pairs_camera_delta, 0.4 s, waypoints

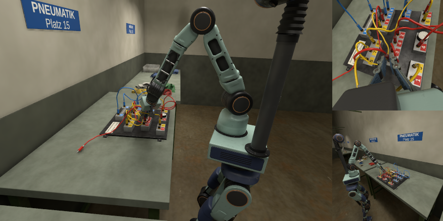R -130 32 1104, -31 48 82, 90 -14 42, 12. Base. Camera 1445, 4 -92 -38

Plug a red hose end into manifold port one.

position x=+1 y=+8 z=+0 rotation rx=+1.0 ry=-0.5 rz=+1.4 grip=-11 | base forward=+0 left=+0 turn_left=+0.0
